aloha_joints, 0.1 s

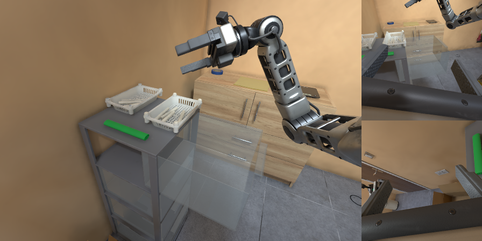R joints 23 58 25 116 -88 77 28, 450 -339 517, 78 53 -34, 27 -77 -58, 110. L joints 52 24 -23 75 123 -89 103, 490 79 435, -21 -97 -7, -94 22 -25, 110. Torso joints 396. Camera 253 64 619, 37 -76 -52, -89 -46 4
[0.908, 0.427, -0.395, 1.310, 2.139, -1.559, 1.803, 1.00, 0.399, 1.014, 0.439, 2.019, -1.538, 1.348, 0.488, 1.00, 0.396]

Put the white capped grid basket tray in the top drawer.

[0.908, 0.427, -0.395, 1.309, 2.139, -1.560, 1.802, 1.00, 0.495, 1.073, 0.239, 1.934, -1.545, 1.329, 0.640, 1.00, 0.396]
